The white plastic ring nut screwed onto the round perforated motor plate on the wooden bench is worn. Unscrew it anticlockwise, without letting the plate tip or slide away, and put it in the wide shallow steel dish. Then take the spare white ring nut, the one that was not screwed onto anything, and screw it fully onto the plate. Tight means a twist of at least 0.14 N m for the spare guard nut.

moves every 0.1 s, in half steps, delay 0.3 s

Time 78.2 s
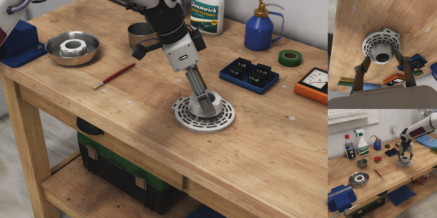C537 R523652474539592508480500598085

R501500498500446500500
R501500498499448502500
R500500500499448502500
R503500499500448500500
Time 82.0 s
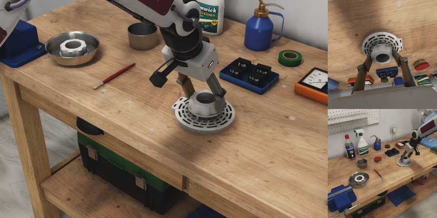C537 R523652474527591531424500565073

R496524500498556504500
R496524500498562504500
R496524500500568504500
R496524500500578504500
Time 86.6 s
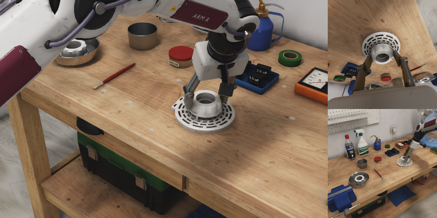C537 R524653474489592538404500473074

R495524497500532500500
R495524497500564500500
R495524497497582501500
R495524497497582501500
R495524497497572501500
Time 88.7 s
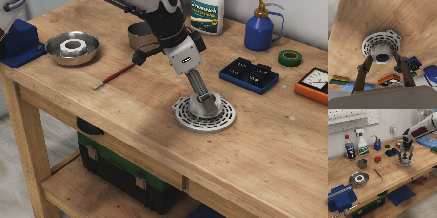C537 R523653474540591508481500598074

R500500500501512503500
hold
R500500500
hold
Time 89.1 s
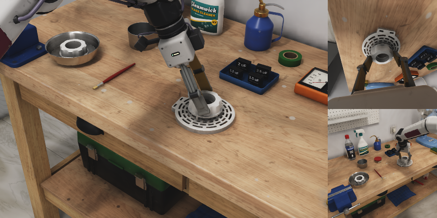C537 R523653475540591494516500599074

hold
R500500500500494500500
R501500498500468500500
R501500498500436500500
R502500496500420500500
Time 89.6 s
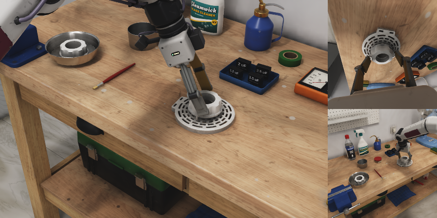C537 R523653475540592494516500599085

R499498497500420500500
R502498496500428500500
R501498498500434500500
R501500498500440500500
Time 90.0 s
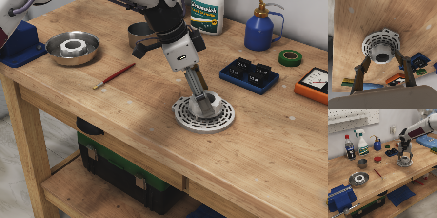C537 R523653475539592508480500598085

R501500498500444500500
R501500498499446502500
R501500498499448502500
R503498499502448501500
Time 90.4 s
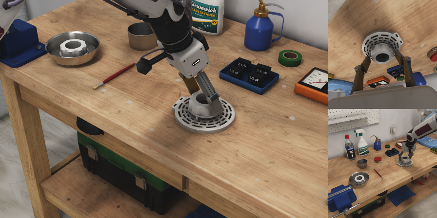C537 R523653474534592521447500585085

R503498499502448501500
R503500499500446500500
R500500500500442500500
R501502498500438500500
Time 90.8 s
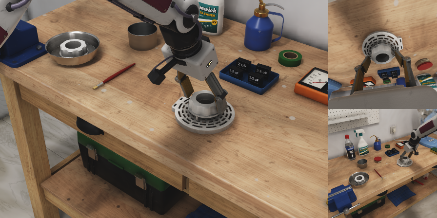C537 R523653474525592531422500563085

R503500499500432500500
R503502499500426500500
R504500500500416500500
R503502499500416500500
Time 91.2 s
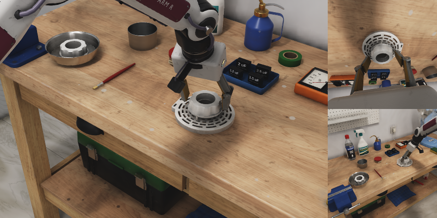C537 R524652474513592538406500533085

R502500501502440501500
hold
hold
R500500500
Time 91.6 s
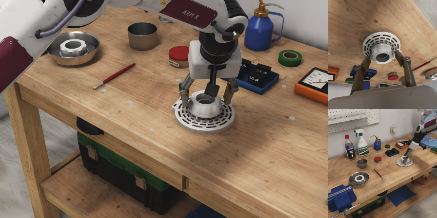C537 R524653474492592539402500479085

hold
R500500500500500500460
R500500500500500500460
R500500500500500500460
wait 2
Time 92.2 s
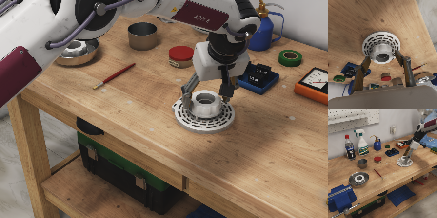C537 R524653474489592539404500473085

R500500500500500500460
R500502500500500500490
R498512499498502499490
R497520496498510499490
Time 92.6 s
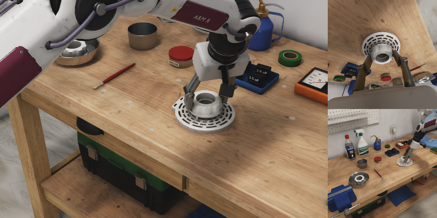C537 R525653474489592539404500473073

R495522497500538500500
R495524497500568500500
R495524497498584499500
R495524497496580500500
R495522497497572501500
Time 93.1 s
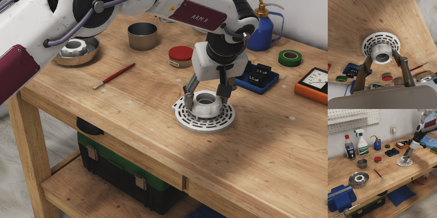C537 R524653473492591540402500480073

R495522497497564501500
R495524497497558501500
R495524497497554501500
R495524497497552501500
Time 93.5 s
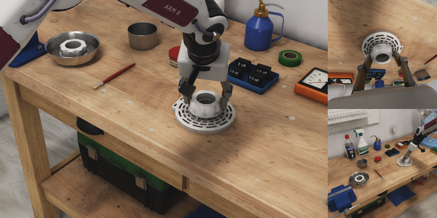C537 R524653474511591539404500528073

R495524497497550501500
R495524497496550503500
R495524497496550503500
R496524498496552503500
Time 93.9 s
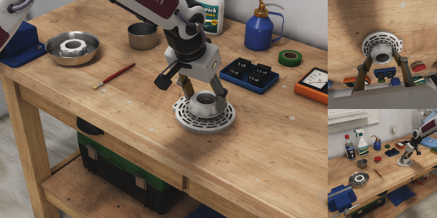C537 R524653474525591534420500560073

R496524498498554504500
R496524500498560504500
R496524500498566504500
R496524500498574504500
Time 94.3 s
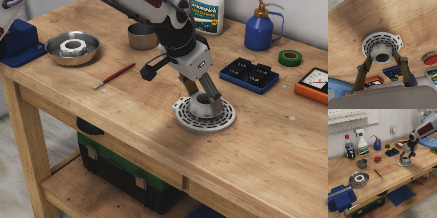C537 R523653474534591524442500581073

R496524500498584504500
R496520500498582504500
R497510501500558504500
R500502500501530503512
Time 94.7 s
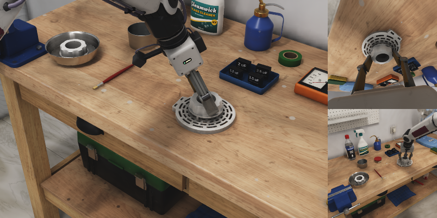C537 R523653474541591507483500599073

R500500500
hold
hold
hold
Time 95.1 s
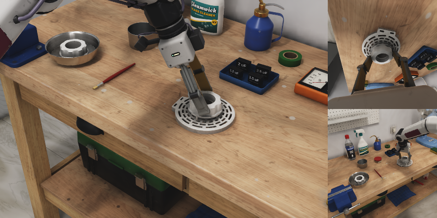C537 R523653475540591494515500599073

hold
R501500498500490500500
R501500498500460500500
R502500496500432500500
